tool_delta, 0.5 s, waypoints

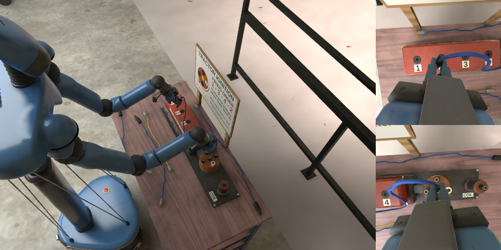R 149 1323 800, 40 91 15, 52 -9 -85, 11. L -41 1317 1131, 47 87 14, 19 5 -98, 14. Base. Camera 2319, 1 81 59, 100 -1 0

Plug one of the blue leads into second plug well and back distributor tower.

R508490513501529512490 L504504511500530490486 B500500500
